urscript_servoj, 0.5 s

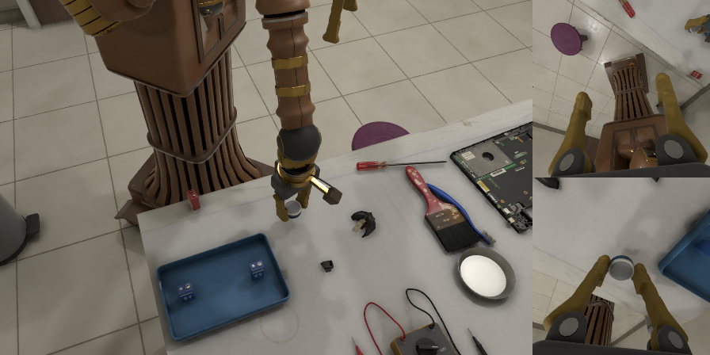R joints 120 -10 -20 102 51 -29 -21, 458 -296 57, 1 0 -100, -46 -89 0, 36. L joints 119 8 80 86 118 88 -105, 430 -22 324, 0 0 -100, 0 -100 0, 100. Torso joints 316. Camera 595 -742 792, -24 54 -81, 91 42 1
servoj([2.1006, -0.1809, -0.3479, 1.7740, 0.8944, -0.5120, -0.3647]) # right
rq_move(164) # right
servoj([2.0814, 0.1476, 1.4043, 1.5018, 2.0633, 1.5291, -1.8393]) # left
rq_move(0) # left
set_torso([0.316])

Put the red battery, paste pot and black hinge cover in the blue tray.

servoj([2.1273, -0.1915, -0.3579, 1.7852, 0.8813, -0.5357, -0.3532]) # right
rq_move(184) # right
